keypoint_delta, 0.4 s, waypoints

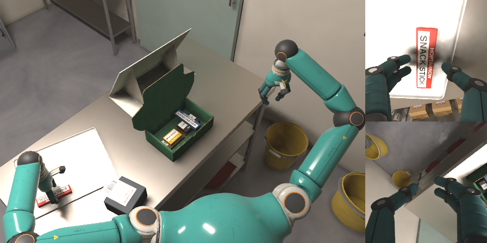R 343 902 809, 3 100 1, -99 3 -15, 28, tips 0 -23 146, 12 22 147, -12 22 147. L -493 1120 520, -1 100 0, 49 1 -87, 54, tips 0 36 145, 12 -35 147, -12 -35 146. Base. Camera 1158, 0 79 61, 100 0 0

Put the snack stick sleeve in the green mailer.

R500500500505500501496500499t500500500i500500500m500500500 L500515500498500505502500497t500498500i500502500m500502500 B500500500
